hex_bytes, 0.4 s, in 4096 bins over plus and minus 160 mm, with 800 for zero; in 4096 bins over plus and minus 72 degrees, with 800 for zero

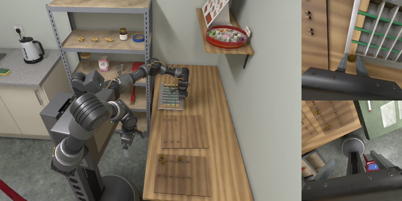R -111 936 711, 0 100 0, -25 0 -97, 110. L 236 1206 1344, 0 100 0, 9 0 100, 25. Base. Camera 1268, -1 66 75, 100 1 0

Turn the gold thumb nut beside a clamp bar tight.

8008008008008008000008038038047FF7FECEFFF3800800800
